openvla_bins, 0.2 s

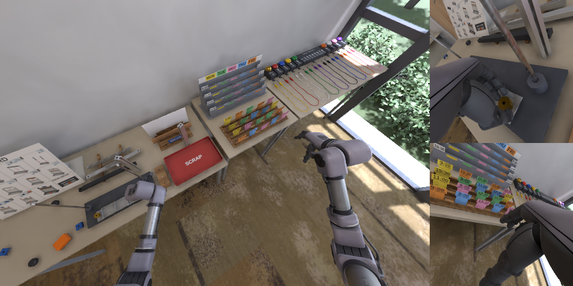R 400 25 659, 0 45 89, 0 -89 45, 96, tips 15 -12 123, 26 105 124, 5 106 125, -16 106 122, -40 102 103. L -411 270 801, 1 45 89, 100 7 -4, 25, tips 15 -27 124, 22 -67 125, 5 -66 125, -11 -40 65, -27 -37 58. Base. Head 0 63. Camera 885, 0 -45 -89

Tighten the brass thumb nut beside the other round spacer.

128 128 128 128 128 128 255 128 128 128 128 128 128 128 128 128 128 128 128 128 128 128 128 129 128 128 91 54 51 128 127 128 128 130 128 128 130 128 128 128 128 128 128 128 128 128 128 128 128
